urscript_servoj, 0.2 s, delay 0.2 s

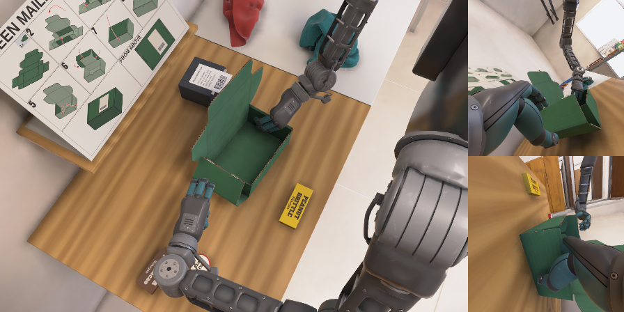R joints 54 37 -124 86 -91 -27 104, 418 -87 31, 66 21 -72, -12 98 17, 3, tips 19 35 124, 21 54 124, 5 53 124, -12 52 120. L joints -7 26 2 83 106 -77 -99, 414 233 155, 17 -62 -76, -22 73 -65, 58, tips 15 -10 124, 21 -83 126, 4 -84 125, -13 -84 122. Torso joints 554. Base. Camera 161 483 1138, 23 -36 -91, -88 -47 -4
servoj([0.9394, 0.6511, -2.1641, 1.4943, -1.5916, -0.4778, 1.8072]) # right
rq_move(246) # right
set_thumb([0.019, 0.035, 0.124]) # right
set_index([0.021, 0.054, 0.124]) # right
set_middle([0.005, 0.053, 0.124]) # right
set_ring([-0.012, 0.052, 0.120]) # right
servoj([-0.1158, 0.4557, 0.0359, 1.4527, 1.8549, -1.3435, -1.7192]) # left
rq_move(101) # left
set_thumb([0.015, -0.010, 0.124]) # left
set_index([0.021, -0.083, 0.126]) # left
set_middle([0.004, -0.084, 0.125]) # left
set_ring([-0.013, -0.084, 0.122]) # left
set_torso([0.554])
set_base([0.000, 0.000, 0.0000])

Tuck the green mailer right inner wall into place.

servoj([0.9564, 0.6436, -2.1506, 1.5106, -1.5021, -0.3702, 1.6535]) # right
rq_move(255) # right
set_thumb([0.016, 0.065, 0.111]) # right
set_index([0.019, 0.034, 0.114]) # right
set_middle([0.005, 0.046, 0.120]) # right
set_ring([-0.012, 0.050, 0.120]) # right
servoj([-0.1166, 0.4557, 0.0368, 1.4531, 1.8558, -1.3441, -1.7206]) # left
rq_move(100) # left
set_index([0.021, -0.083, 0.125]) # left
